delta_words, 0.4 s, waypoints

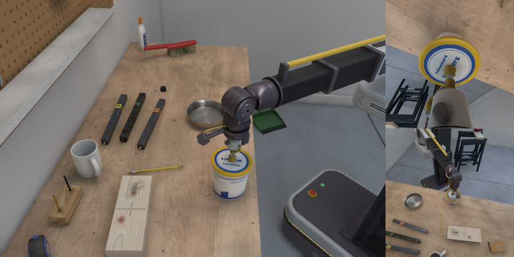R 111 630 626, 0 100 0, -56 0 83, 0. Camera 746, 0 64 77, 100 0 0

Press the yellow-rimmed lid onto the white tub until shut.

R right 0
